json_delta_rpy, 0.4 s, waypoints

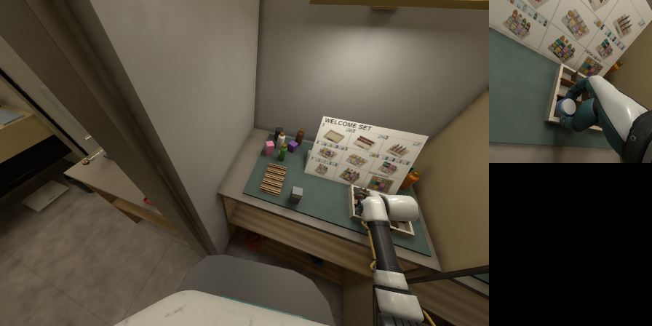R 473 -420 71, -1 0 -100, 91 -41 -1, 42, tips 15 17 125, 24 74 125, 7 74 125, -10 42 56, -22 42 51. Base. Camera 69 11 717, 65 13 -75, 20 -98 0

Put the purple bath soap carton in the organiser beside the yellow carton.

{"arm": {"position": {"x": 0.0, "y": -0.1, "z": 0.1}, "grip": 0.58, "thumb": {"thumb_x": -0.9, "thumb_y": -6.2, "thumb_z": 0.0}, "index": {"index_x": 0.0, "index_y": 8.6, "index_z": 0.0}, "middle": {"middle_x": 0.0, "middle_y": 8.6, "middle_z": 0.1}, "ring": {"ring_x": 0.3, "ring_y": -2.6, "ring_z": 5.8}, "little": {"little_x": 0.8, "little_y": -1.9, "little_z": 7.3}}}
